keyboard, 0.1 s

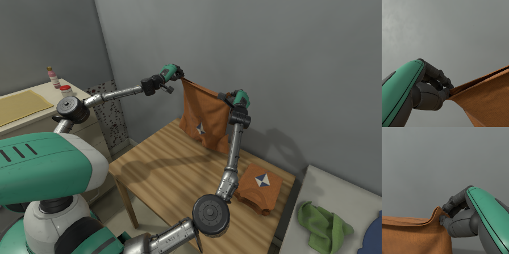R 190 415 734, -26 51 82, 67 -51 54, 0, tips 18 50 121, 21 60 126, 4 53 124, -13 51 122, -28 53 109. L -45 392 914, 47 56 68, -31 83 -47, 0, tips 15 -51 120, 24 -56 126, 4 -53 125, -12 -49 122, -28 -51 109. Base. Camera 812, 2 63 78, 100 -3 0

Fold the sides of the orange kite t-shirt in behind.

R> a6 f10 s8 k1 q3 L> a7 f10 s9 k1 e1 j1
